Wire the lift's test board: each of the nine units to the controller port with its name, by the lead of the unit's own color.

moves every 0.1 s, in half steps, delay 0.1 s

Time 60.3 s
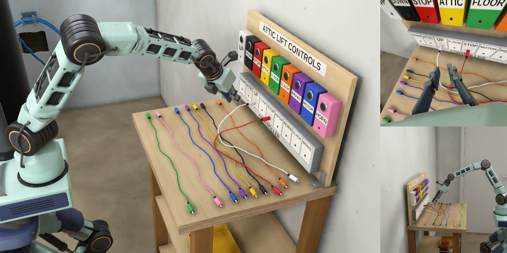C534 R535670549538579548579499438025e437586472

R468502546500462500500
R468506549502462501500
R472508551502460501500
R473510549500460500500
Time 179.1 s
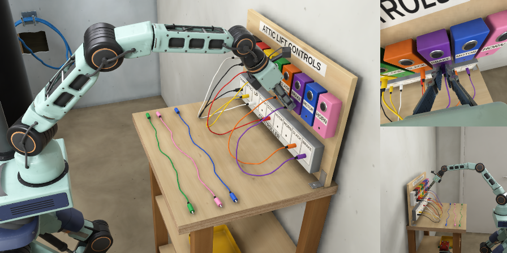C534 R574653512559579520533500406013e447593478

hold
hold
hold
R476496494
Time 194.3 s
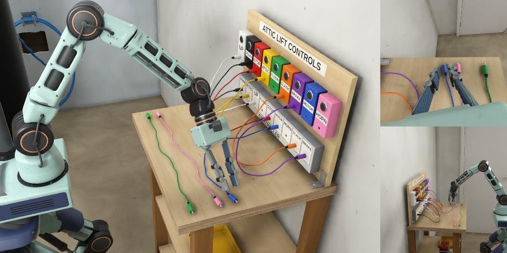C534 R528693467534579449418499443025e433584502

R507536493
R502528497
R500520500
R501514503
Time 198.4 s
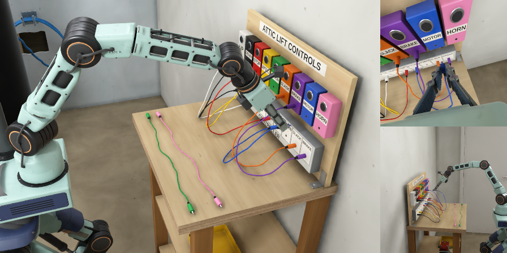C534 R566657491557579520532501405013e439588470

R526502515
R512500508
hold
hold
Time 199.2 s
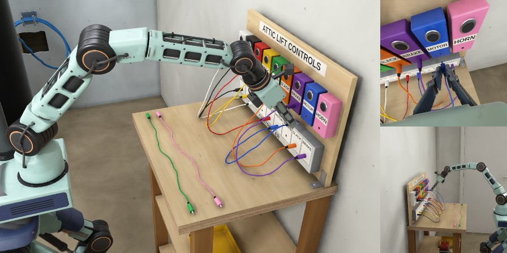C534 R573657495558579520533500406013e445592472

R512476500
R513484501500502500500
R512492503501502498500
R511498505
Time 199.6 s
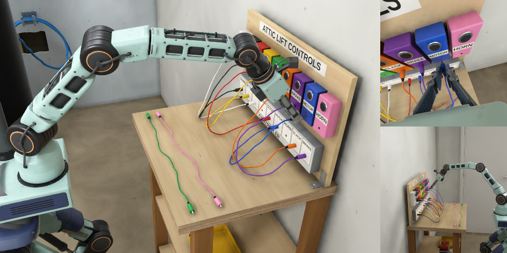C534 R575653495558579519531500405013e447593474

R511500505
R514500504
R516500505501498498500
R520502506502494497500
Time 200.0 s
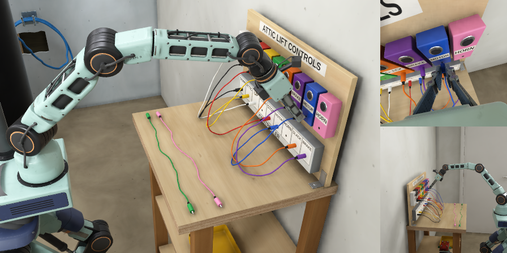C534 R577653496558579519531500405013e449595474

R528502509502496494500
R533502512
R527502510
R525500509
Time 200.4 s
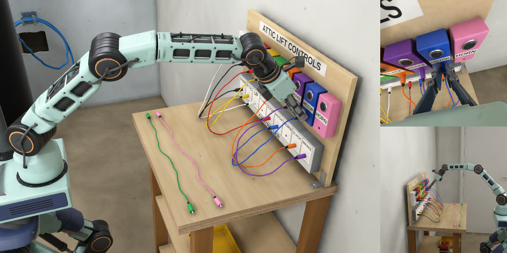C534 R579653497558579520533500405013e452598474

hold
hold
R509500504500500496500
R498498499501500498500
R496498500
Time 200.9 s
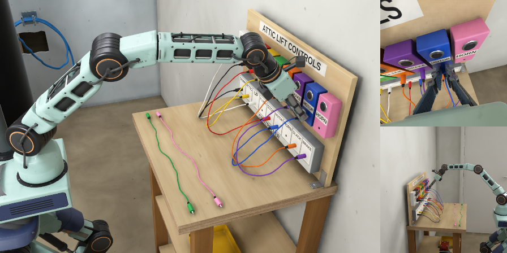C534 R579653497558579520533500405013e452598475

R496498500500500500500
hold
hold
hold
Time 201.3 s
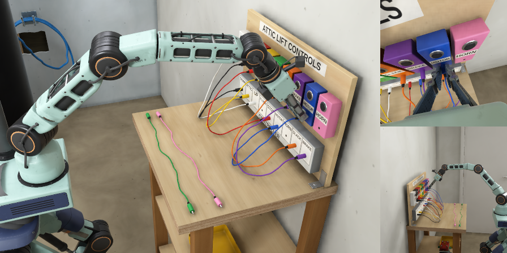C534 R579653497558579520532500405013e451597474

R497498501500498500512
hold
hold
hold
R483498494
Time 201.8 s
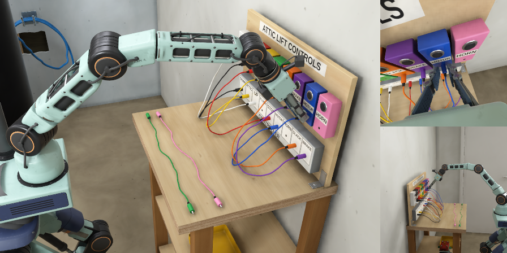C534 R579653497558579520533500406025e451597474

R451494487
R418490487500496500500
R399490494500488500500
R398496503499478502500
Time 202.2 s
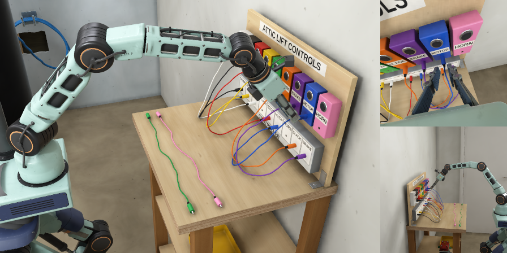C534 R569652495558579521534500406025e441589472

R406502513499468502500
R411508523501462503500
R413510532501460503500
R417512539501460503500
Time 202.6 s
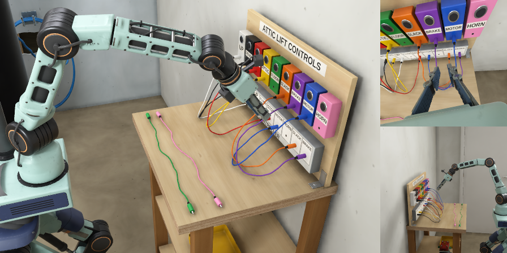C534 R548652497553579532553500415025e425580467

R421516544499460502500e469492482
R423518548500460500500
R424518551502460501500
R428518556501460503500
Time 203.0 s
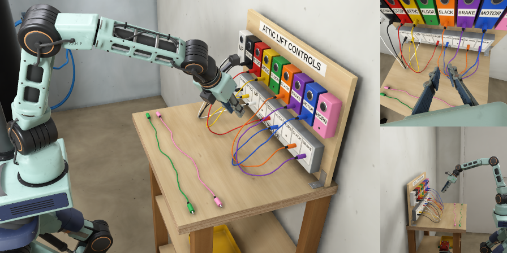C534 R531655506541579546575499434025e417577464

R433520559501462503500
R435522560501462503500
R436524561500462500500
R438524562500460500500
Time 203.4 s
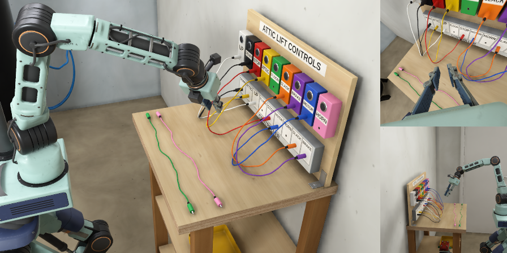C534 R516659519526579556591500458025e415577463

R439524565502460501500
R439526565501462503500
R440526563499462502500
R440528566500462500500
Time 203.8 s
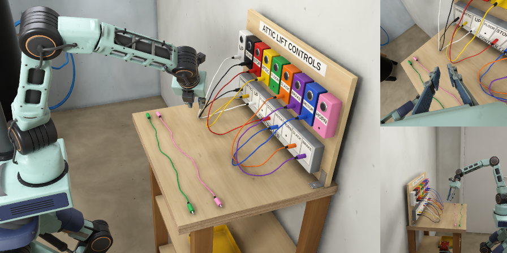C534 R502664533509579561599500486025e418578462

R443530566500462500500
R444532564500462500500
R445534567502462501500
R446538568502464501500
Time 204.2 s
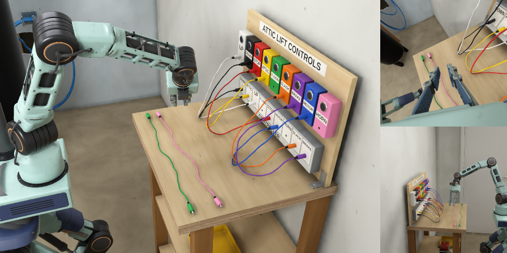C534 R489671547491579561599500515025e426582462

R449542567500464500500
R449546567500470500500
R454552563500484500500
R461552556500494500500
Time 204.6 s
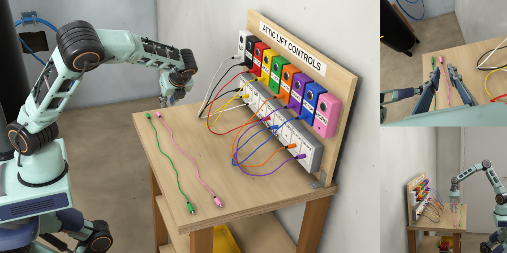C534 R478680562475578557592500540025e438588466

R473546545
R485538531
R492528519
R495516511
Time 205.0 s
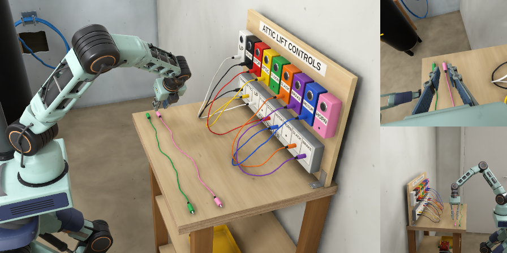C534 R472690572473578556590501543025e445592471

hold
hold
hold
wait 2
R497516508
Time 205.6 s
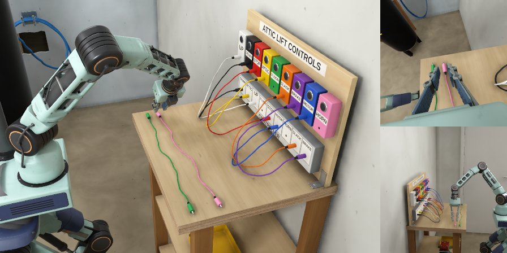C534 R471692573473579556591500542025e446593472

R494532513500502500500
R495536511
R498530503
R500522500
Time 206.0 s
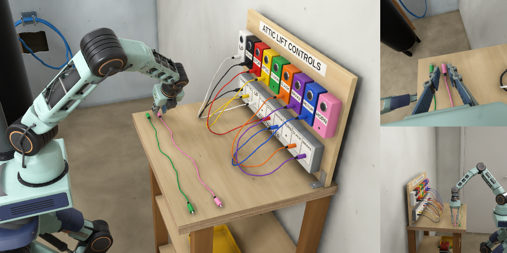C534 R470697575474578556591501542025e449595473

R500514500
R500506500
hold
hold
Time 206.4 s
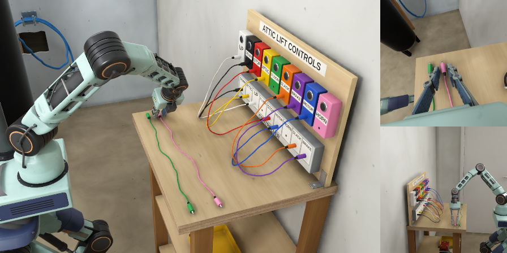C534 R470700575474578556591500542025e450596474

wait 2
R500504500498500499490
R500504500498500499490
R500504500500500500490
R503504499500502500485
hold
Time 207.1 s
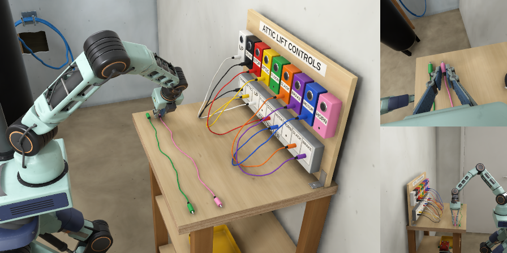C534 R470701575474579556591500542014e450596474

hold
hold
hold
R506488499
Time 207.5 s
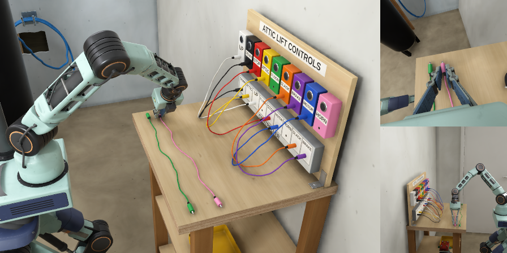C534 R470701575474579556591500541013e450596474

R511464498
R516432494500502500500
R524410489500510500500
R530400484500520500500
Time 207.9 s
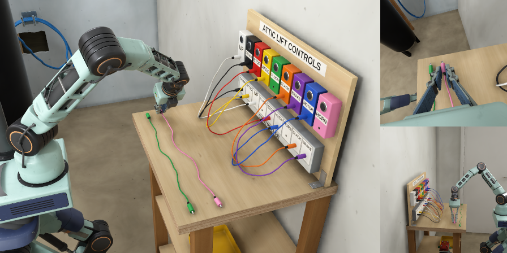C534 R472693575475579556592500540013e446593473

R531400482502530501500
R534402477502536501500
R536406473500538500500
R543414463500538500500
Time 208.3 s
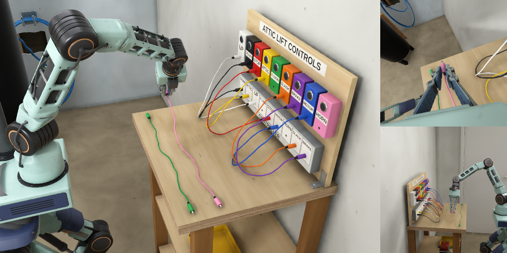C534 R479671570488579560598500520013e430582471

R550428452500538500500
R556446439502538501500
R560462429502538501500
R563476422500538500500
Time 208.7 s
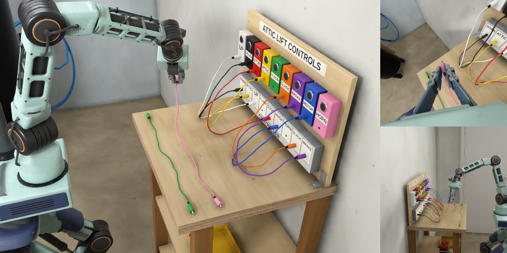C534 R490655560505579561600500491013e414574474

R562488419500538500500
R562498416500538500500
R562504416498538499500
R563508414498538499500
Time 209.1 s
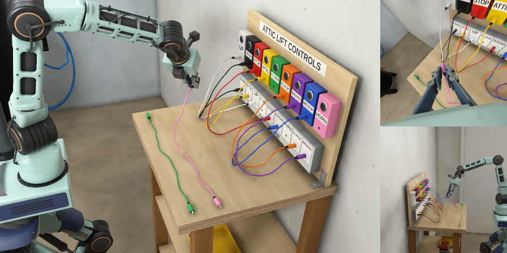C534 R503652543522578558593501464013e407572475

R563512414498538499500
R563516417500540500500
R566518421500540500500
R570520426498538499500
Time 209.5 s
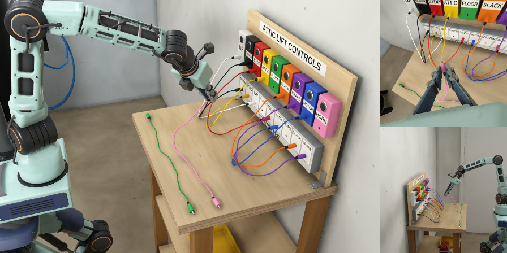C534 R517655524538579549579501439013e408573473

R574524434498538499500
R579532449498540499500
R582542470498538499500
R583550494500538500500
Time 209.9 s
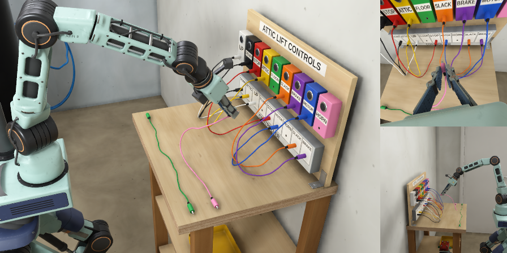C534 R533660510550579536558500418013e416576471

R583558516501538498500
R580560528499528497500
R577558528498514499500
R570552521498506499500
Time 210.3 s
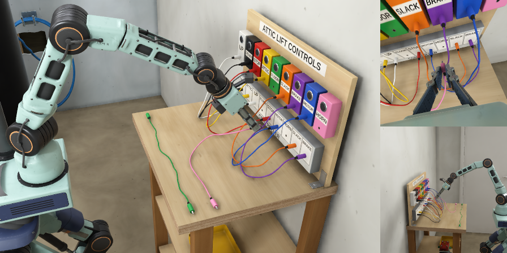C534 R551673511557579522536501407013e432582477

R558544516
R545532512
R529522507
R516512505
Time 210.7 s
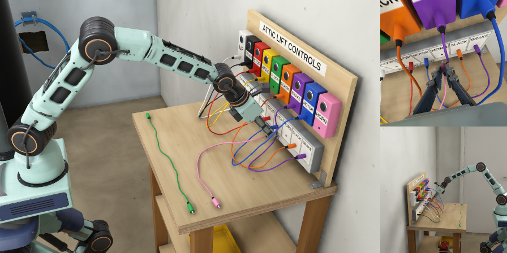C534 R564682514557580520533500406013e445591481

hold
R502502501
hold
hold
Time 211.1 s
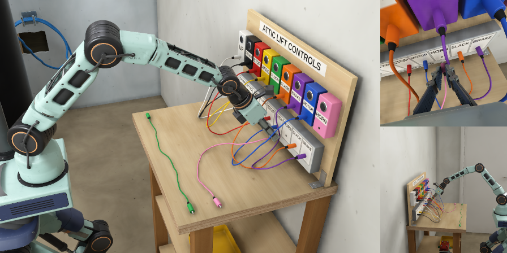C534 R566684515558579520533500406013e447592482

hold
R507500500
R516500501
R517502504
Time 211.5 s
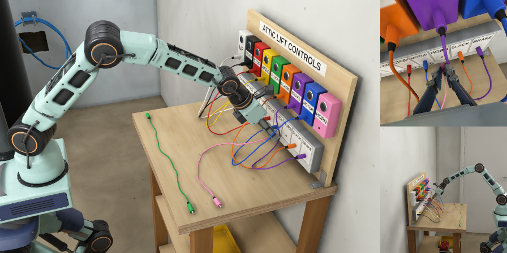C534 R566684515558579520533500406013e447593482

R512500503
R511498505
R511500505
R516502505501500498500
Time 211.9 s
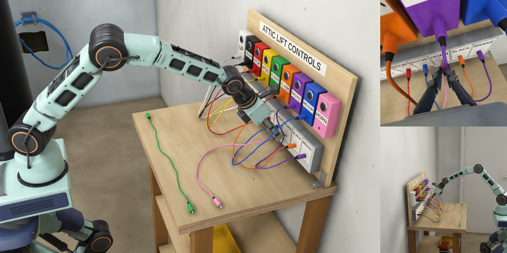C534 R569684516558579520533500406013e450595482

R520502506502500497500
R526502507503500495500
R531502511502500494500
R527500510
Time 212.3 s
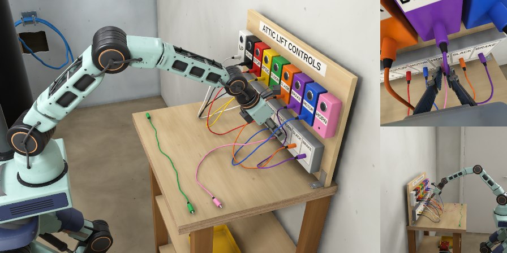C534 R572684516558579521533500406013e452597483

hold
hold
hold
R509498504502502497500
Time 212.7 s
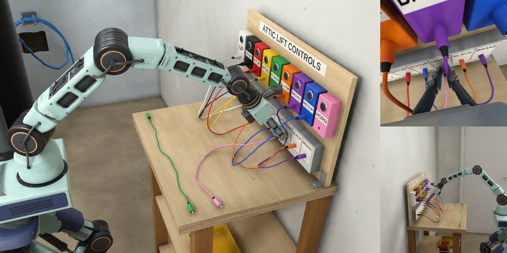C534 R572684517558579520533500406013e452598483

R499498502500500500500
R496498500500500500500
hold
hold
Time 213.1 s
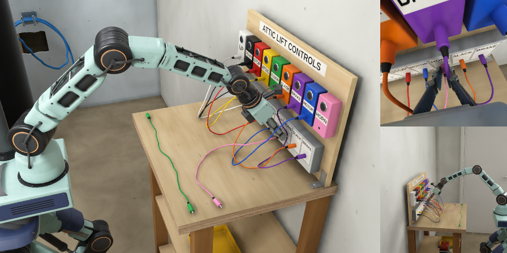C534 R572684517558579520533500406012e452597483

hold
hold
R497498501500500500512
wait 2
R498500499
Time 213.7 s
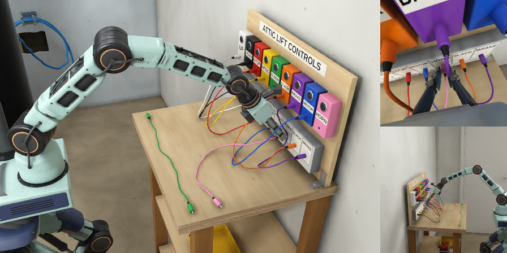C534 R572684517558579520533499406022e451597483

R487490494
R464470486500502500500
R443452477500510500500
R431446474500520500500
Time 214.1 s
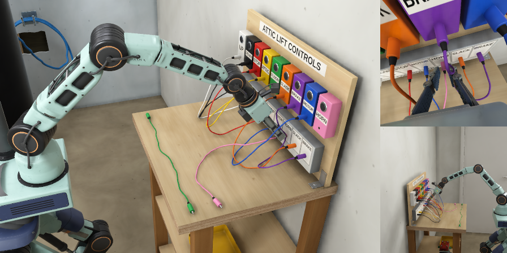C534 R568681515558579520532500405025e448593482

R430452476499530502500
R434456474499536502500
R436460473502538501500
R438462467502538501500
